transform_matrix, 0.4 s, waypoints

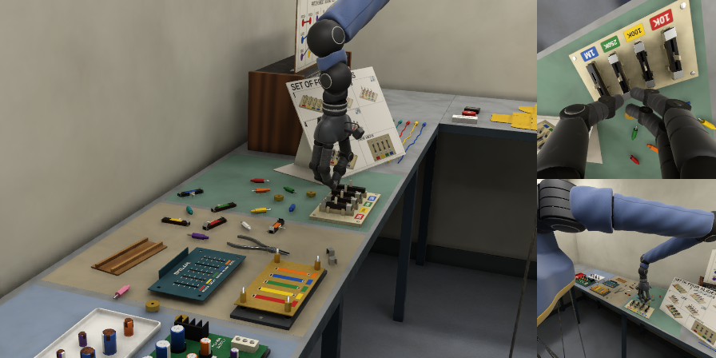R 435 -587 916, -5 -11 -99, 83 55 -10, 4, tips 0 -15 176, 15 15 178, -15 9 176. Base. Camera 902 998 1465, -18 -93 -32, -98 18 2
matrix: -0.559 0.828 -0.050 0.435 0.827 0.552 -0.108 -0.587 -0.062 -0.101 -0.993 0.916; gripper: 0.004; thumb: 0.000 -0.015 0.176; index: 0.015 0.015 0.178; middle: -0.015 0.009 0.176
base: 0.000 0.000 0.000

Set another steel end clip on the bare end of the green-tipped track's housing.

matrix: -0.559 0.828 -0.049 0.435 0.827 0.552 -0.108 -0.587 -0.062 -0.101 -0.993 0.914; gripper: 0.000; thumb: 0.000 -0.010 0.174; index: 0.015 0.007 0.175
